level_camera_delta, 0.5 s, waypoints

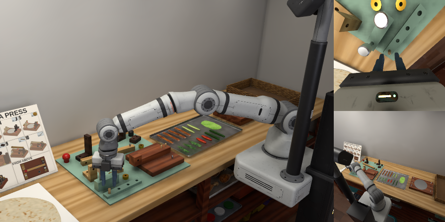R -189 820 1193, 0 100 1, 100 0 -9, 30. Base. Camera 890, 2 40 92, 100 -4 0

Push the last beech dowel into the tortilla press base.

R501528500500500500500 B500500500
